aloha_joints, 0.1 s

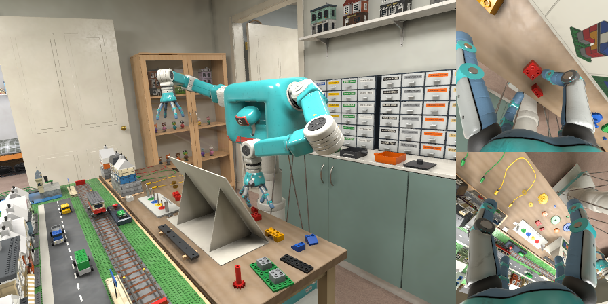R joints 75 101 -55 122 113 -96 -48, 333 -397 1153, 0 1 -100, 0 100 1, 126, tips 0 -73 123, 72 0 123, 0 72 123, -72 0 123. L joints 48 57 -78 130 -125 79 83, 284 225 833, 1 0 -100, 100 -2 1, 45, tips 0 29 123, 96 0 109, 0 -29 123, -97 0 108. Torso joints 501. Base. Camera 928 1028 1269, -54 -81 -22, -82 57 -8
[0.832, 1.000, -1.370, 2.267, -2.176, 1.387, 1.454, 0.36, 0.000, 0.029, 0.123, 0.096, 0.000, 0.109, 0.000, -0.029, 0.123, -0.097, 0.000, 0.108, 1.315, 1.761, -0.964, 2.133, 1.971, -1.670, -0.834, 1.00, 0.000, -0.073, 0.123, 0.072, 0.000, 0.123, 0.000, 0.072, 0.123, -0.072, 0.000, 0.123, 0.501, 0.000, 0.000, 0.000]

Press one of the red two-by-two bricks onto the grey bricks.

[0.796, 0.969, -1.394, 2.213, -2.227, 1.357, 1.431, 0.36, 0.000, 0.029, 0.123, 0.095, 0.000, 0.109, 0.000, -0.029, 0.123, -0.096, 0.000, 0.109, 1.315, 1.761, -0.964, 2.134, 1.971, -1.670, -0.833, 1.00, 0.000, -0.073, 0.123, 0.072, 0.000, 0.123, 0.000, 0.072, 0.123, -0.072, 0.000, 0.123, 0.501, 0.000, 0.000, 0.000]
